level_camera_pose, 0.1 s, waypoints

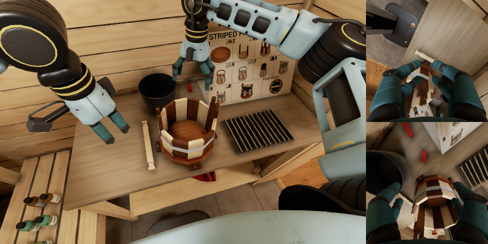R 33 345 427, -2 100 -5, 91 0 -41, 101, tips 18 -59 131, 19 59 131, -19 60 131, -19 -59 131. L -165 306 198, 4 100 5, -71 0 70, 21, tips 18 18 131, 19 -18 131, -19 -19 131, -19 18 131. Base. Head -15 54. Camera 1363, 0 81 58, 100 0 0
R508586357498600495591500459101t500500500i500500500m500500500r500500500 L459577299504600505429500570021t500500500i500500500m500500500r500500500 B500500500 E500500

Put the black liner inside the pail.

R484593367500599512600500503101m500501500 L449572299501600501429500570020t500500501r500500501 E505499
